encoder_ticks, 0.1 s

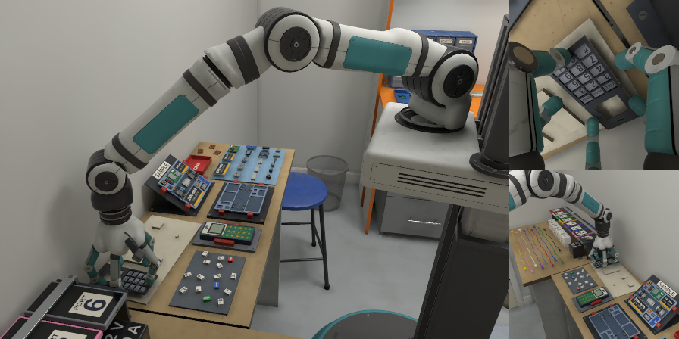R joints -39 69 59 0 52 32, 595 436 33, 0 0 -100, 99 12 0, 89, tips 0 -52 146, 46 -15 146, 32 41 146, -33 41 147, -46 -15 146. Torso joints 749. Base. Camera 86 924 637, 35 -81 -47, -92 -40 0
1603,2834,2719,2047,2635,2413,89,0,-52,146,46,-15,146,32,41,146,-33,41,147,-46,-15,146,749,0,0,2048

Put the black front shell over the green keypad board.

1603,2825,2724,2047,2639,2413,74,0,-51,146,46,-15,146,28,39,146,-29,39,146,-46,-15,146,749,0,0,2048
